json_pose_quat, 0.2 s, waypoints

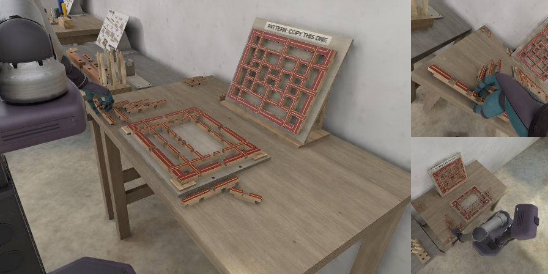R 309 391 836, 4 0 -100, 100 -1 4, 22, tips 15 28 125, 24 65 125, 6 65 125, -10 41 66, -21 40 59. Base. Camera -10 -769 1377, 51 70 -50, 82 -57 3
{"arm": {"position": [0.309, 0.391, 0.836], "rotation": [0.015, 0.709, 0.705, 0.013], "gripper": 0.022, "thumb": [0.015, 0.028, 0.125], "index": [0.024, 0.065, 0.125], "middle": [0.006, 0.065, 0.125], "ring": [-0.010, 0.041, 0.066], "little": [-0.021, 0.040, 0.059]}, "base": [0.000, 0.000, 0.000]}

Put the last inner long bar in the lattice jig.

{"arm": {"position": [0.309, 0.391, 0.833], "rotation": [0.016, 0.709, 0.704, 0.013], "gripper": 0.010, "thumb": [0.015, 0.034, 0.125], "index": [0.024, 0.059, 0.125], "middle": [0.006, 0.060, 0.125], "little": [-0.021, 0.040, 0.058]}}
